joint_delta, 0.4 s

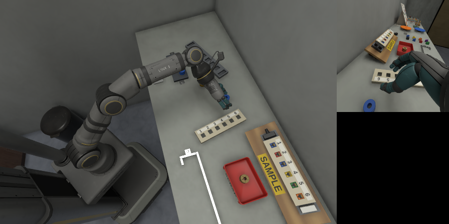R joints 6 45 -21 51 -34 74 130, 573 -303 906, 42 -39 -82, -67 -74 1, 43, tips 13 12 105, 17 67 106, 4 67 105. Torso joints 360. Base. Camera 211 -415 1536, 25 36 -90, 66 -75 -12

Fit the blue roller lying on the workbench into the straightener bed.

R463548515476503481518501t500500500i500500500m500500500 B500500500
